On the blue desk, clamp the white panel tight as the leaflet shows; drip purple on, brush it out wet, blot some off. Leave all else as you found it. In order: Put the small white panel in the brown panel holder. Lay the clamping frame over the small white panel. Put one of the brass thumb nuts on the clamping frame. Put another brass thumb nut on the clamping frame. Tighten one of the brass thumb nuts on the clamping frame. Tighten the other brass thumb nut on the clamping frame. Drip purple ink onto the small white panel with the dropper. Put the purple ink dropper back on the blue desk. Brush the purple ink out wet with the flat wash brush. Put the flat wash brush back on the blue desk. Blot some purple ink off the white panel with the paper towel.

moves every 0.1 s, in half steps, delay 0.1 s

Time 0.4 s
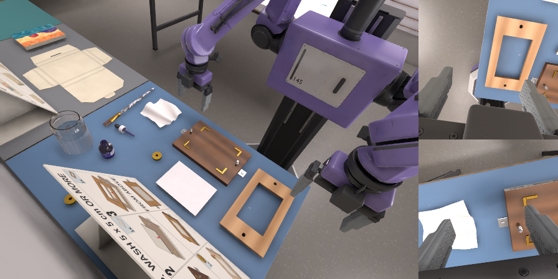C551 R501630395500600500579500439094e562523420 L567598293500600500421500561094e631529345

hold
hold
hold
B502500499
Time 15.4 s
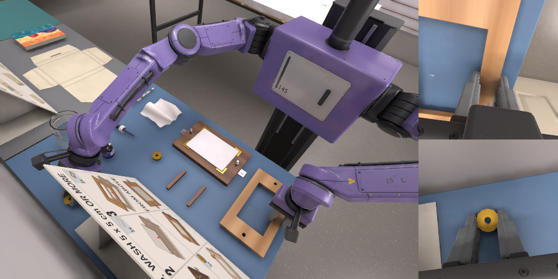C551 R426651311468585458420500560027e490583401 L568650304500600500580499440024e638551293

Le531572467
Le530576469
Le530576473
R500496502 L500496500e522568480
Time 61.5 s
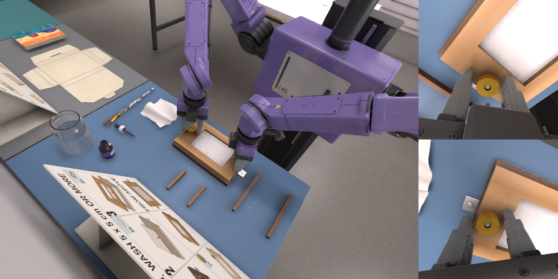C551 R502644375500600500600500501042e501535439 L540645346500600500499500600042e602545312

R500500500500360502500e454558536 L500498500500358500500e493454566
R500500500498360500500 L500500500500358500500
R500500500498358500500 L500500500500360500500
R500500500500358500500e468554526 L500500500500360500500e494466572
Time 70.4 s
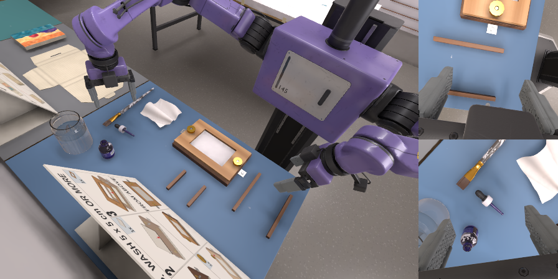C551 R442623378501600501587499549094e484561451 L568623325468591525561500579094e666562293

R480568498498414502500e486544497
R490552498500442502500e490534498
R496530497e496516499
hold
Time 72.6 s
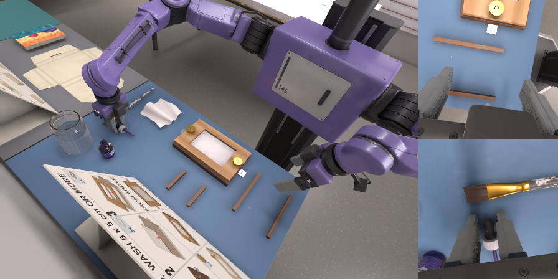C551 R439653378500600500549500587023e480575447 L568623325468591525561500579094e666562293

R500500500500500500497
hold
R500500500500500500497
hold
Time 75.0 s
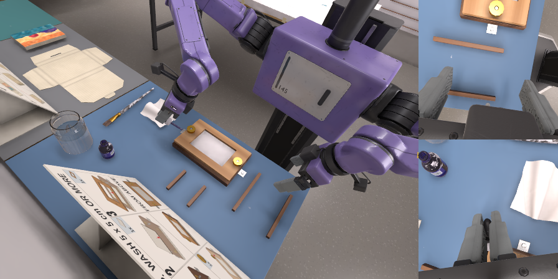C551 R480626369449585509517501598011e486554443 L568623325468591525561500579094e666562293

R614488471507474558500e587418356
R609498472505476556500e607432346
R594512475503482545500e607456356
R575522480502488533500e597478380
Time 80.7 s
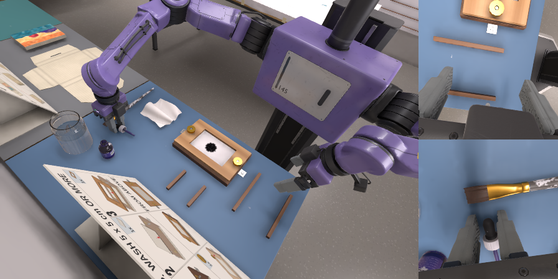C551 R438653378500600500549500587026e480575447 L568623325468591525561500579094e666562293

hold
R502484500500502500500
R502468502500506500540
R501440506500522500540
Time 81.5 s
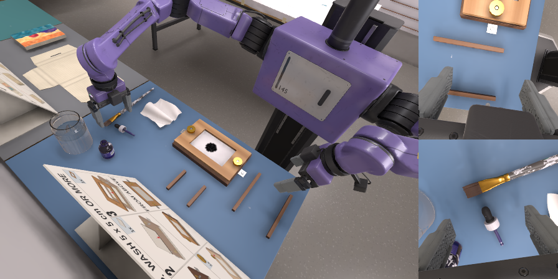C551 R439639379500600500569500572094e481571450 L568623325468591525561500579094e666562293

R504430544500592498500
R504442554500594498500
R506458562500594498500e516494552
R505482568502594498500
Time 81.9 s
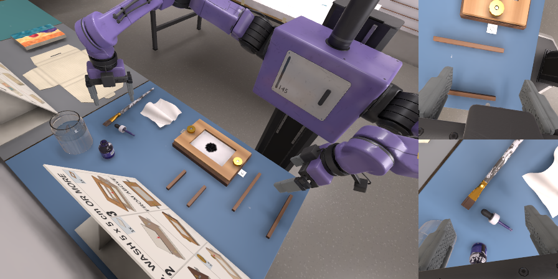C551 R439628387500600499596500526094e484566457 L568623325468591525561500579094e666562293

R507506569502592498500
R505532560502588498500
R503548547500580498500
R503550529500562500500
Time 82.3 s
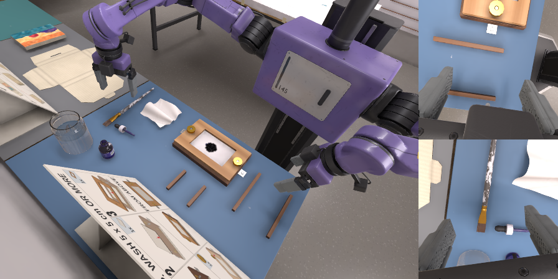C551 R440629398500600500596500474094e486567467 L568623325468591525561500579094e666562293

R503542517500542500500
R501524506502522500500
R502512502
hold
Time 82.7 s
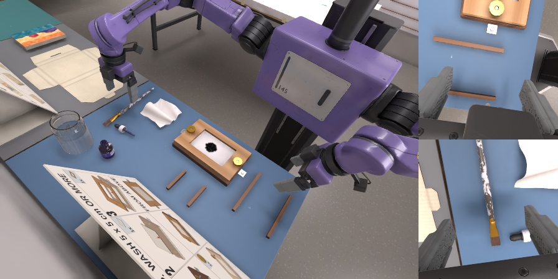C551 R440635401500600500587500451094e487570470 L568623325468591525561500579094e666562293

hold
hold
R500510500500500500460
R500524500500502500460
R500548498500502500460
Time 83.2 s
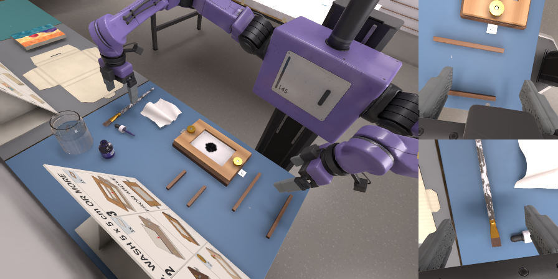C551 R440636401500600500587500451082e487570469 L568623325468591525561500579094e666562293

R502566498500502500476e493518495
R502574498e491520492
R502570498e493520495
R500552500
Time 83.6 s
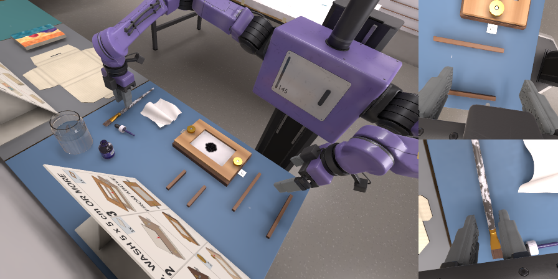C551 R440645400500600501586500450029e486572468 L568623325468591525561500579094e666562293

R500534500
R500516500
hold
hold
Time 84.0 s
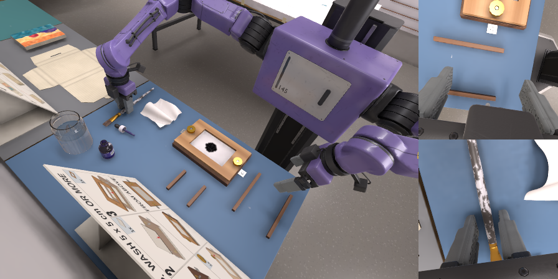C551 R440653400500600500586500450029e485573467 L568623325468591525561500579094e666562293

R500500500498500500470
hold
hold
hold
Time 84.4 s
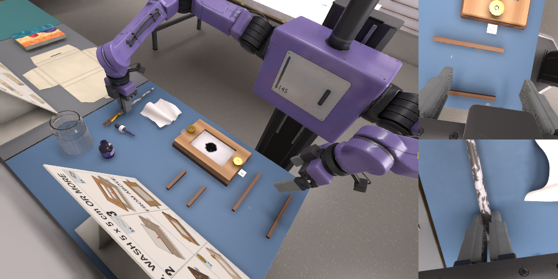C551 R440653400500600500586500450011e485574467 L568623325468591525561500579094e666562293

hold
hold
R500484500502498500500
R498466498502492500500
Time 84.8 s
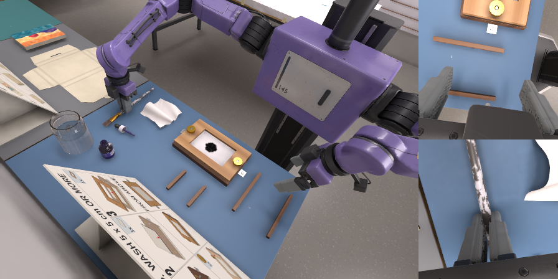C551 R440653400500600500586500450010e485574467 L568623325468591525561500579094e666562293

R495438493509476498500
R492418490516460493500
R486404487531446490500
R483402482543436488500
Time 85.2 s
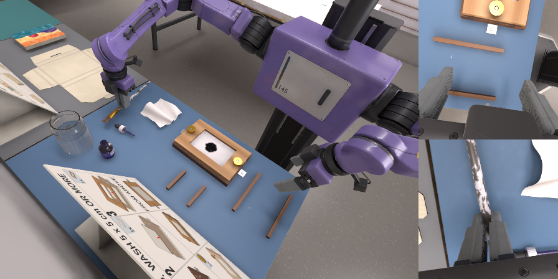C551 R440645400501600503591500460010e485570465 L568623325468591525561500579094e666562293

R478404477555432490500e492440372
R472408474560430495500e499450367
R467410469561432502500e507462371
R462412466560432507500e513470382
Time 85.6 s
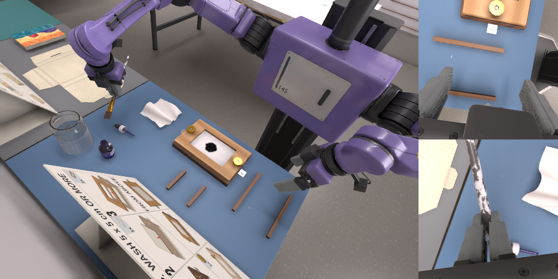C551 R435627396499593536600501502010e484559441 L568623325468591525561500579094e666562293

R457414459560432514500e516480395
R452414454559430520500
R447418449556430525500
R444420444553430531500
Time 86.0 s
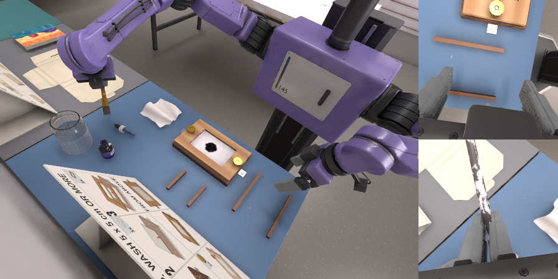C551 R429614390477578558593501537010e486556428 L568623325468591525561500579094e666562293

R441422438550430536500
R440424431545430541500e503502484
R437430425540430546500e499506496
R436440420535432550500e496510501
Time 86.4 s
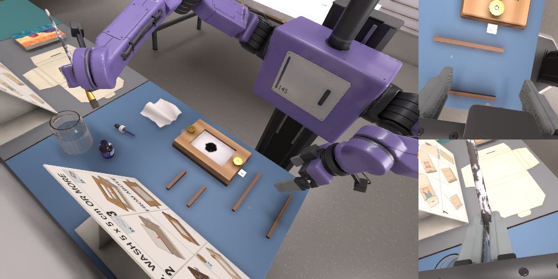C551 R420600380440552561571500571010e489555421 L568623325468591525561500579094e666562293

R439458417528440544500e496514491
R445478418519452536500e496522481
R456498434512468525500e497524473
R468512455506482513500
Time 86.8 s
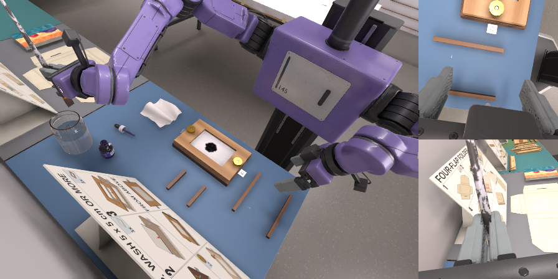C551 R410592366412524542543500590010e488557419 L568623325468591525561500579094e666562293

R482514476
R494508491500496502500
R498504500
hold
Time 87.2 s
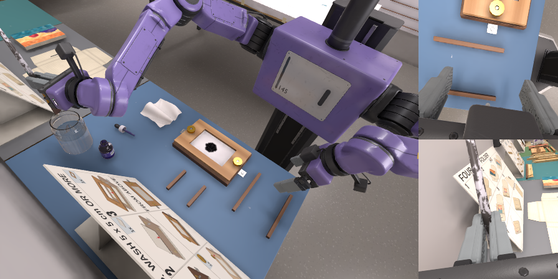C551 R406594360408518535536500593010e488561415 L568623325468591525561500579094e666562293

hold
hold
R502508500
R504520499
R507542497
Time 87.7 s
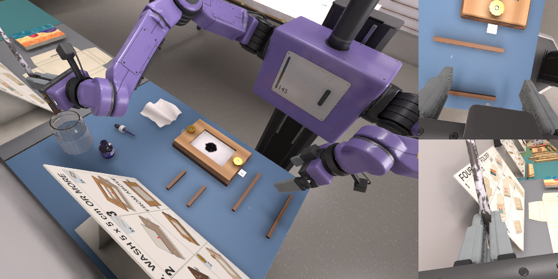C551 R406594360408517535535500594010e488560415 L568623325468591525561500579094e666562293

R509560496
R511574494
R513582494e495534485
R513582494e494538487
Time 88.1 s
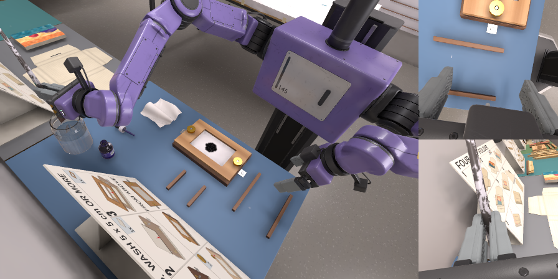C551 R407603360408517535535500594010e488563413 L568623325468591525561500579094e666562293

R513576496
R511560496
R509542498
R504522499
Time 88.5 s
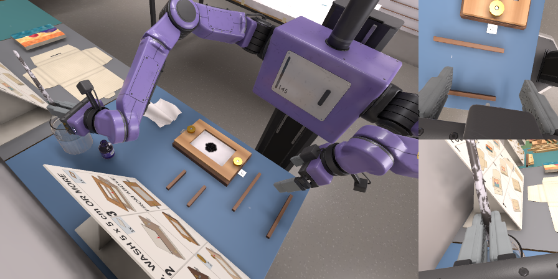C551 R409616359408517535535500594010e487569410 L568623325468591525561500579094e666562293

R502510500
hold
hold
hold
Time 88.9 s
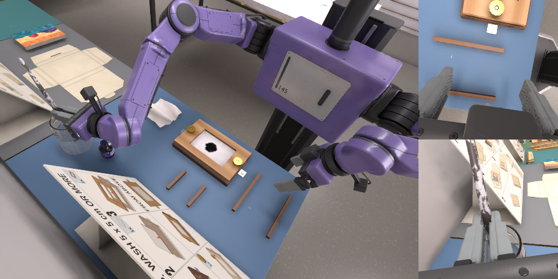C551 R410619359408517535535500594010e487570409 L568623325468591525561500579094e666562293

R498486502
R496470501
R491442504
R487418506e501466525
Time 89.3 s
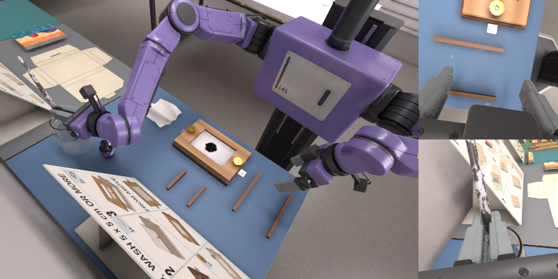C551 R409617359408517535535500594010e487569410 L568623325468591525561500579094e666562293

R486398508e503458529
R493394507496500499500e504456531
R515406507483504493500e506452532
R542428506467510483500e507452536
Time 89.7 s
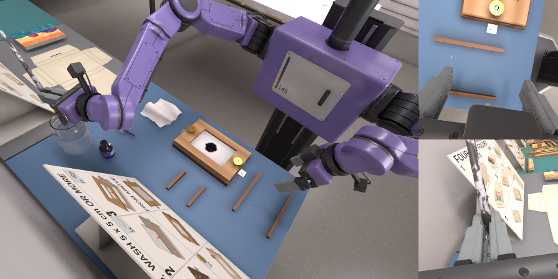C551 R407602360408518535535501594010e488563414 L568623325468591525561500579094e666562293

R572460506441524468500e507456536
R595490506421536456500e507460536
R609510503408550448500e510464531
R616520502409562444500e511468529
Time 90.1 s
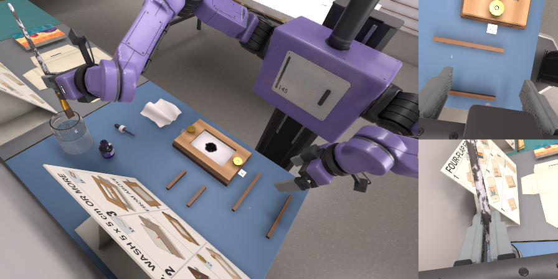C551 R417593361416541535546520586010e489555420 L568623325468591525561500579094e666562293

R620524501414574439500e510472520
R622526499423582436500e509476518
R622526499433590434500e508480514
R625524498446596431500e505486515
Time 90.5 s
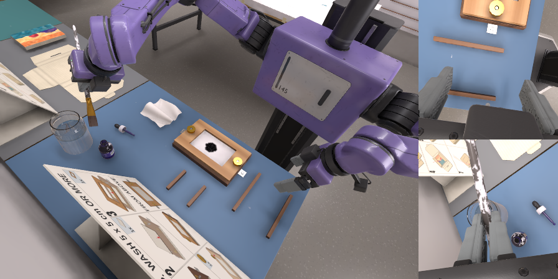C551 R437597361450581530582534546010e490550425 L568623325468591525561500579094e666562293

R625522498459600427500e504490513
R625518498472602425500e499496516
R625516498487604422500e495502515
R623516497498602418500e490510520
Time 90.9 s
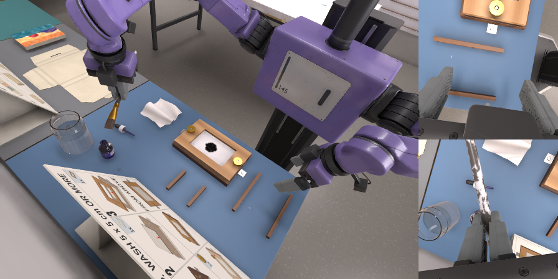C551 R460601361507598517598496480010e491548429 L568623325468591525561500579094e666562293

R623516497512598415500e488516520
R619514497523592413500e483524523
R616512498536586409500
R614512500545578405500
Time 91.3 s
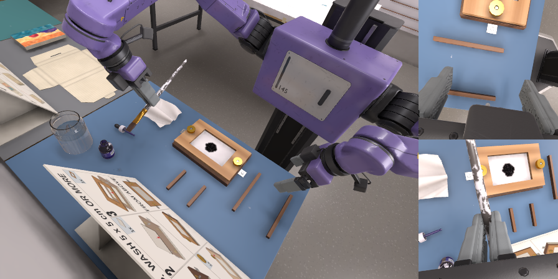C551 R478603361552585506567463436010e489549432 L568623325468591525561500579094e666562293

R610512499554568402500
R606514500560558402500
R604518500566544403500
R602526501565534409500
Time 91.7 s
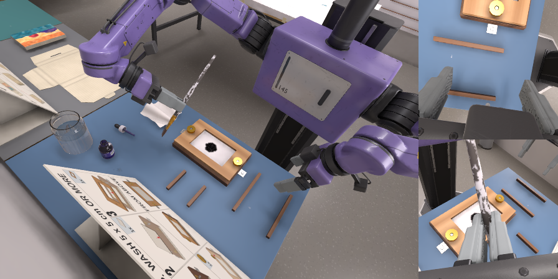C551 R497605361589545494513464408010e486555435 L568623325468591525561500579094e666562293

R598542501551520426500
R591558501537512448500
R575568502520506471500
R555568502
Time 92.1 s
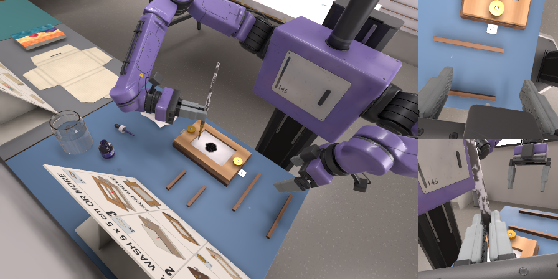C551 R514611361599505488489495401010e482563435 L568623325468591525561500579094e666562293

R530558502
R514544501
R504528501
R502518500
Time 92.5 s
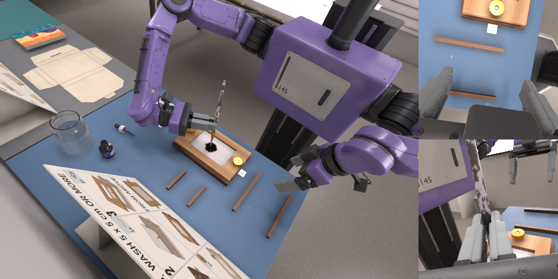C551 R521621362599500487487500401010e481567432 L568623325468591525561500579094e666562293

R500508500
hold
hold
hold
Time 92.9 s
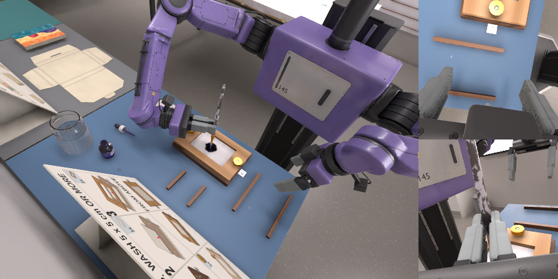C551 R521622362599500487487500401010e481568431 L568623325468591525561500579094e666562293

R500504492
R499504482
R500504469
R497504461
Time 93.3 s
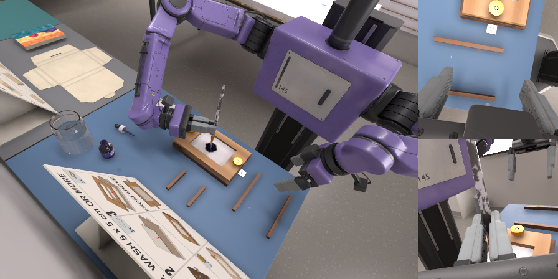C551 R521622361599500487487500401010e481569430 L568623326468591525561500579094e666562293

R497504461
R498504467
R502504488
R504504509
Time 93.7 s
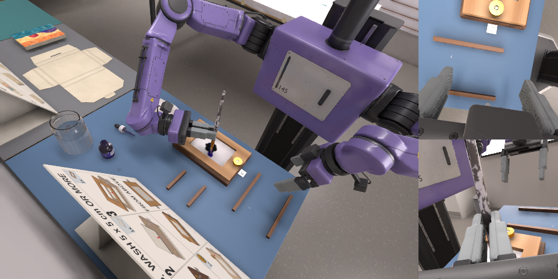C551 R521622355599500488488500401010e482570425 L568623325468591525561500579094e666562293

R508504530
R512504545
R512504553
R512504555
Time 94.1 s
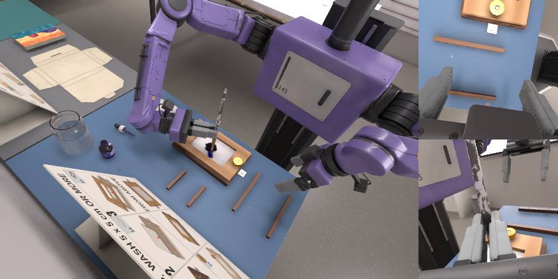C551 R522622358599500486486499401010e481569428 L568623325468591525561500579094e666562293

R511504551
R510504541
R507504518
R504504491
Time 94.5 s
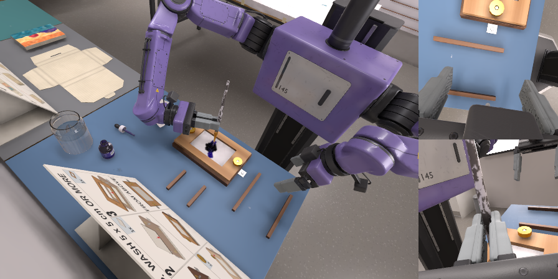C551 R523622366599500486486499401010e481567435 L568623325468591525561500579094e666562293

R500504467
R499504453
R497504444
R497504444
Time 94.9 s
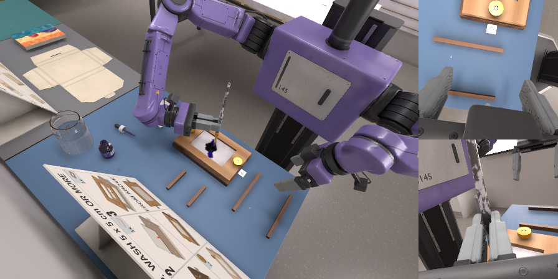C551 R524622362599500488488500401010e481568430 L568623326468591525561500579094e666562293

R498504447
R498504457
R502504480
R503502505
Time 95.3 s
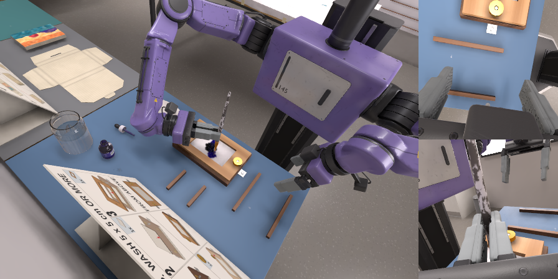C551 R524622354599499488488501401010e482570425 L568623326468591525561500579094e666562293

R507502526
R510502541
R513504549
R512504551
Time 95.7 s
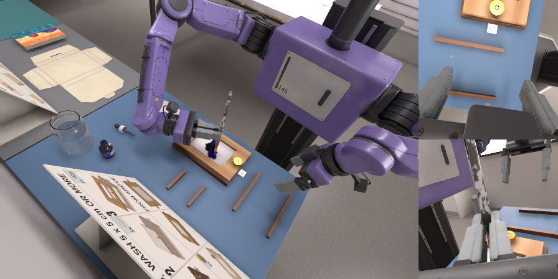C551 R525622356599500487487499401010e482569427 L568623325468591525561500579094e666562293

R511504547
R509504536
R507504516
R505504497
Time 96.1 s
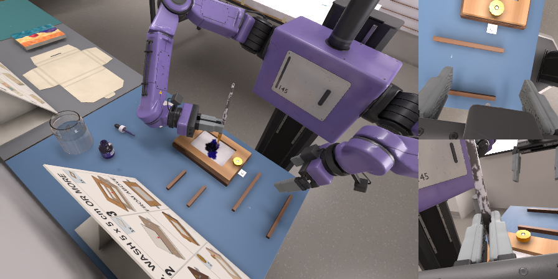C551 R526622364599500486486499401010e481567433 L568623325468591525561500579094e666562293

R502502478
R502502468
R503502464
R502502468
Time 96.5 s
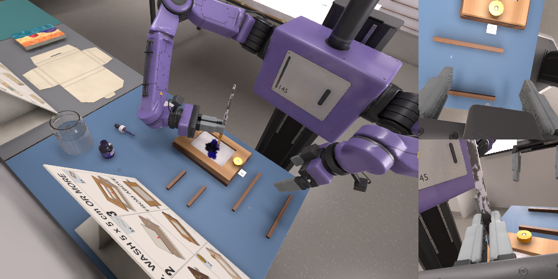C551 R527622362599500487487500401010e482567431 L568623326468591525561500579094e666562293

R506502489
R510502510
R513502527
R514502533
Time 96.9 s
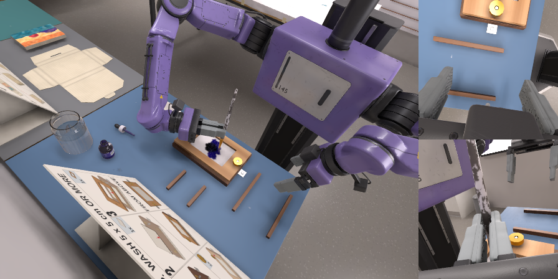C551 R528622359599500487487499401010e482567429 L568623325468591525561500579094e666562293

R511502527
R505502517
hold
hold
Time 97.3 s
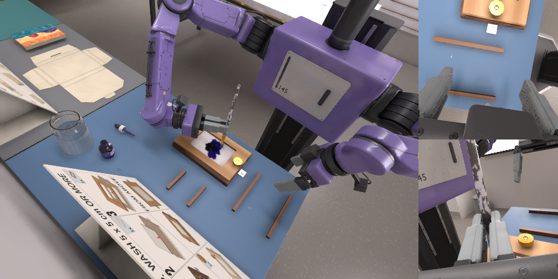C551 R530622363599500487487499401010e482566432 L568623325468591525561500579094e666562293

hold
R498494502
R492486500
R476480497
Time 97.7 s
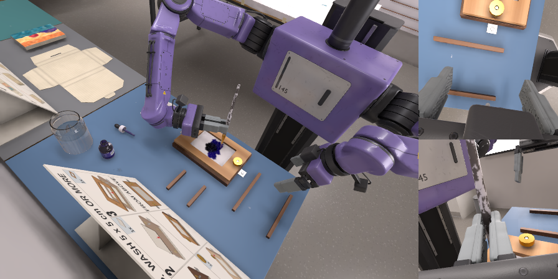C551 R530622363599500487487499401010e482566432 L568623325468591525561500579094e666562293

R462480495
R454494493
R456506494
R470518496
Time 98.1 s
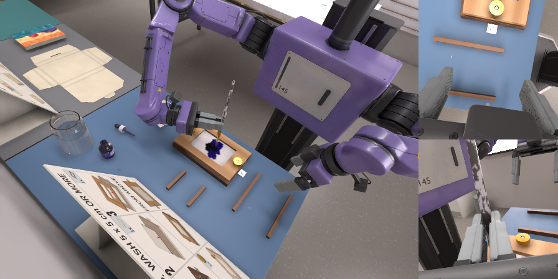C551 R525619362599500487487500401010e482566433 L568623325468591525561500579094e666562293

R484520499
R497516507
R501508518
R502502531
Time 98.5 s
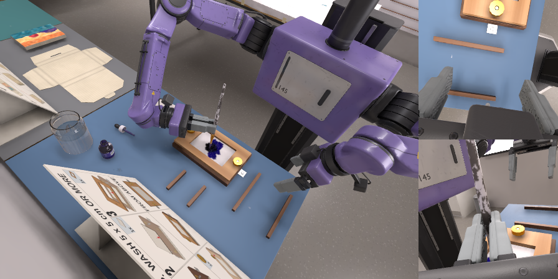C551 R521622362599500487487500401010e481569432 L568623325468591525561500579094e666562293

R503504539
R503504539
R502504533
R500504512
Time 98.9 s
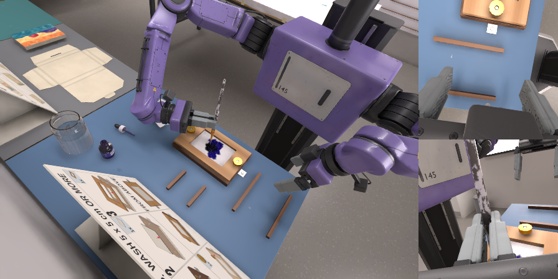C551 R521622367599499486486499401010e481568437 L568623325468591525561500579094e666562293

R494504491
R490502469
R486502455
R486502446
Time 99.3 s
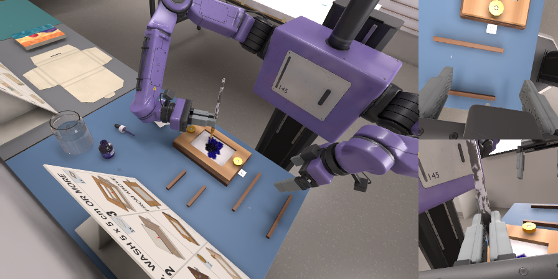C551 R520622367599499487487500401010e481568436 L568623326468591525561500579094e666562293

R488502447
R489502453
R491502464
R494502487
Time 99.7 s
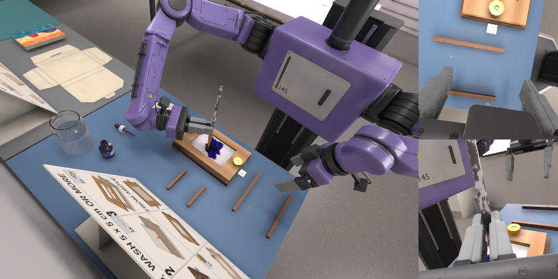C551 R518622359599500488488500401010e481570429 L568623325468591525561500579094e666562293

R498502512
R499502535
R501502549
R502502555
